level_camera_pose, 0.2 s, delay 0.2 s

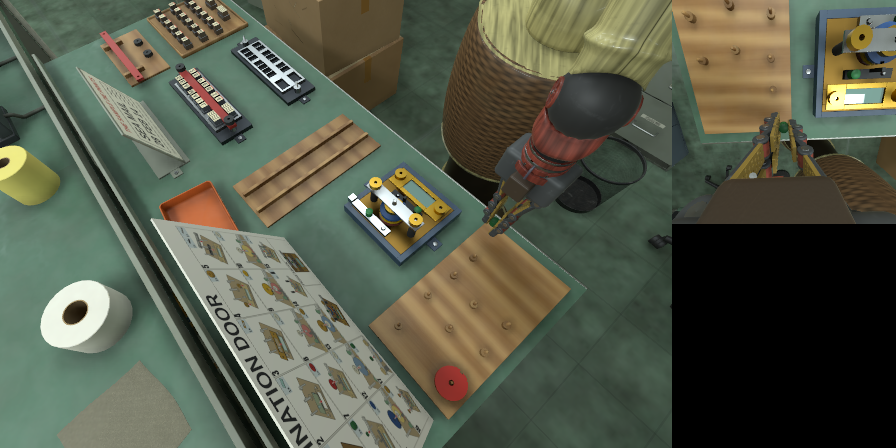R 268 557 297, -1 100 1, -64 -1 77, 12. Base. Camera 635, -4 88 47, 100 4 0
R567639324499600501436499577012 B500500500

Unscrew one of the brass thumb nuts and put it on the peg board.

R570651324500600500436500577000
